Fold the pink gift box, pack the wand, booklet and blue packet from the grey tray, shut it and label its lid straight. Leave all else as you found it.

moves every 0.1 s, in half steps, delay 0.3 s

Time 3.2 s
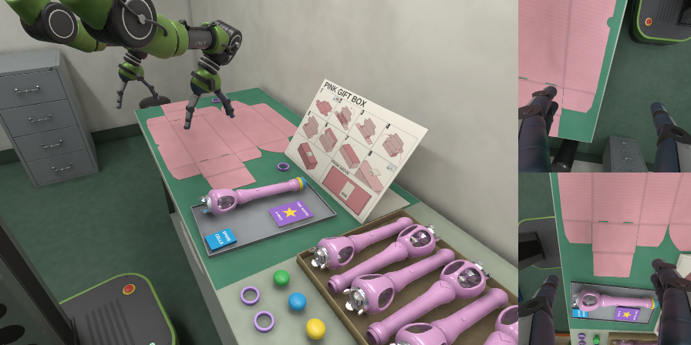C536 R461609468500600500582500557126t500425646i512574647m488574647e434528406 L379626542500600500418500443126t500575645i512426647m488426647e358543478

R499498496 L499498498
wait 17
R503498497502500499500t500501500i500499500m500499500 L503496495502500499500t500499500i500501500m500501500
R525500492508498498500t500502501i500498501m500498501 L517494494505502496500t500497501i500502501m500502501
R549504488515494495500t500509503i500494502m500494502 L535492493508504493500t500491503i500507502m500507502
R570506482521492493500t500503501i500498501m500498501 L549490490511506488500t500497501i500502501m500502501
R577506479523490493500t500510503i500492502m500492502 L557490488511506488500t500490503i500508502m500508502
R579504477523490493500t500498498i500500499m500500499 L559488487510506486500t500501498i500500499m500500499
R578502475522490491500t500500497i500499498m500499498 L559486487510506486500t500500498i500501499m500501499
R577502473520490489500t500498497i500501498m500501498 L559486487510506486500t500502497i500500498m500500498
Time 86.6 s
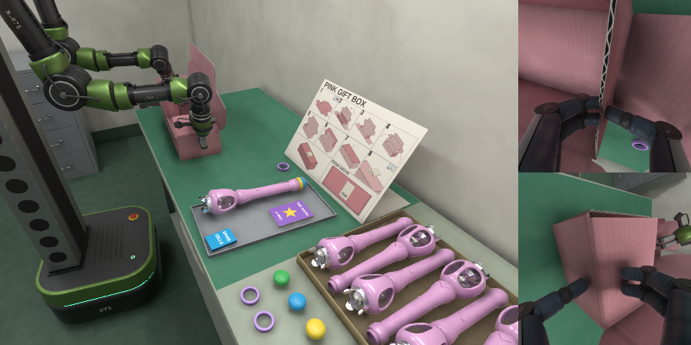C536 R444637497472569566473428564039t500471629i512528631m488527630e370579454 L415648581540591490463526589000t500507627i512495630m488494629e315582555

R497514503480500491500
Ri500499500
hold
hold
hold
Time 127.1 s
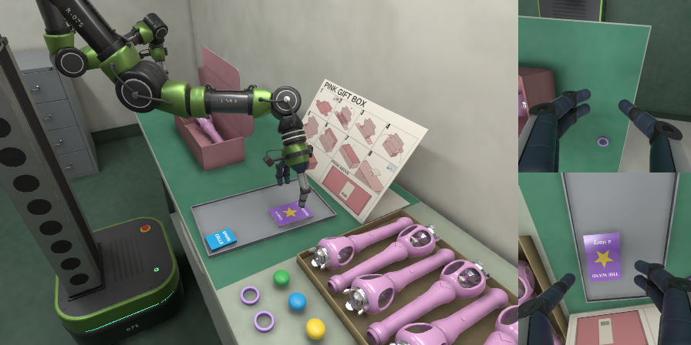C536 R521637414499600501461499592083t500449646i512550647m488550647e429570430 L391623594503600492455508589039t500529646i512472647m488472647e332582529

R493578505
R496568504
R495554502
R496534504
R494518508
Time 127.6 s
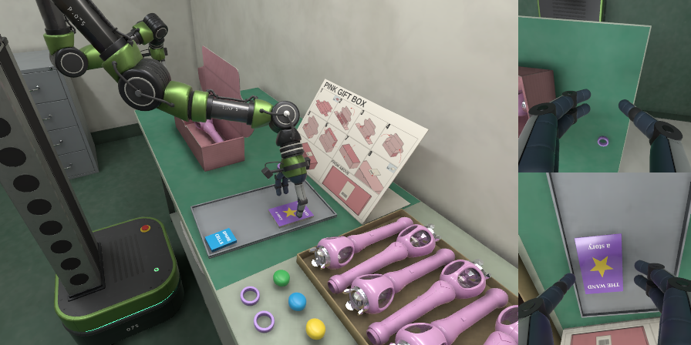C536 R521649415499600500461499592084t500449646i512550647m488550647e431569431 L391623594503600492455508589039t500529646i512472647m488472647e332582529

R492508512
R490506515
hold
R497502505t500502500
R500502496m500501500
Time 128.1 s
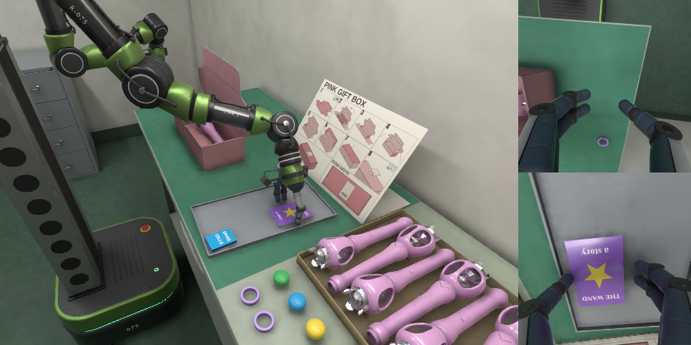C536 R520655416500600500461500592086t500447646i512550647m488550647e433568431 L391623594503600492455508589039t500529646i512472647m488472647e332582529

R502504492m500502500
R502506492
R501508494
hold
R499508497t500504500i500496500m500496500
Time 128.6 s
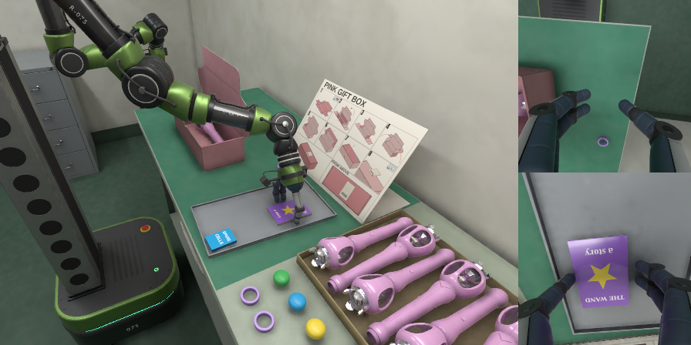C536 R520656416500600501461499592084t500450646i512551647m488551647e433568432 L391623594503600492455508589039t500529646i512472647m488472647e332582529

Rt500512500i500488500m500488500
hold
Ri500488500m500488500
Rt500505500i500489500m500489500
Rt500502500i500499500m500499500
Rt500503500i500498500m500498500
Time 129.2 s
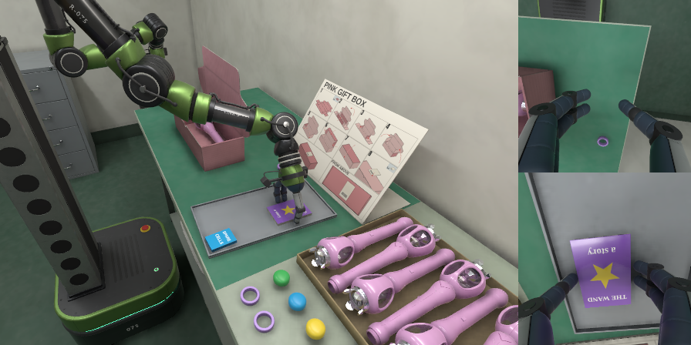C536 R520656416500600500461500592075t500455646i512547646m488547646e434567431 L391623594503600492455509589039t500529646i512472647m488472647e332582529

Ri500499500m500499500
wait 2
R496504500
R496498500
R496490500
R496480500t500504500i500498500m500498500
R496462500
